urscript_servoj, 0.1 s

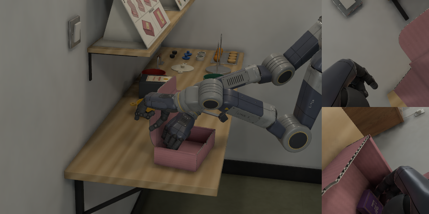R joints -31 54 -30 28 50 -37 -67, 554 249 20, 37 8 -92, -1 100 9, 21, tips 15 21 124, 15 68 125, 6 45 63, -10 43 56, -22 42 51. L joints 16 23 17 93 31 -58 -38, 597 373 175, 50 0 -87, -87 0 -50, 23, tips 15 -20 124, 15 -73 126, 7 -43 74, -10 -40 66, -21 -39 59. Torso joints 600. Base. Camera 37 1744 799, 33 -87 -36, -93 -36 2
servoj([-0.5419, 0.9391, -0.5255, 0.4882, 0.8775, -0.6434, -1.1695]) # right
rq_move(200) # right
set_thumb([0.015, 0.021, 0.124]) # right
set_index([0.015, 0.068, 0.125]) # right
set_middle([0.006, 0.045, 0.063]) # right
set_ring([-0.010, 0.043, 0.056]) # right
set_little([-0.022, 0.042, 0.051]) # right
servoj([0.2830, 0.4028, 0.3005, 1.6152, 0.5440, -1.0194, -0.6614]) # left
rq_move(193) # left
set_thumb([0.015, -0.020, 0.124]) # left
set_index([0.015, -0.073, 0.126]) # left
set_middle([0.007, -0.043, 0.074]) # left
set_ring([-0.010, -0.040, 0.066]) # left
set_little([-0.021, -0.039, 0.059]) # left
set_torso([0.600])
set_base([0.000, 0.000, 0.0000])

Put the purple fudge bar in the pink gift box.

rq_move(198) # right
set_thumb([0.015, 0.020, 0.124]) # right
set_index([0.015, 0.069, 0.125]) # right
set_ring([-0.010, 0.042, 0.056]) # right
set_ring([-0.010, -0.040, 0.067]) # left
set_base([0.000, 0.000, -0.0002])
